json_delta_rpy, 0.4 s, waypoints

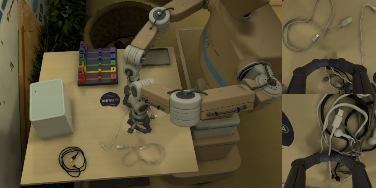R 438 38 1, -1 26 -97, -100 -4 0, 0, tips 0 -4 128, 0 6 129. L 434 195 56, -1 0 -100, 84 -55 0, 0, tips 0 5 130, 0 -6 131. Base. Camera 510 737 1124, -8 -57 -82, -99 13 1

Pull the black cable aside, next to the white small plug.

{"right": {"position": {"x": -15.8, "y": -8.4, "z": 101.1}, "rotation": {"roll": 0.1, "pitch": 0.3, "yaw": -1.0}, "thumb": {"thumb_x": 0.0, "thumb_y": 19.4, "thumb_z": -16.7}, "index": {"index_x": 0.0, "index_y": -30.4, "index_z": -28.2}}, "left": {"position": {"x": -19.0, "y": -15.9, "z": 31.8}, "rotation": {"roll": -7.6, "pitch": 3.1, "yaw": 9.8}, "thumb": {"thumb_x": 0.0, "thumb_y": -22.1, "thumb_z": -20.3}, "index": {"index_x": 0.0, "index_y": 33.0, "index_z": -32.8}}, "base": {"forward": 0.0, "left": -0.1, "turn_left": 0.0}}
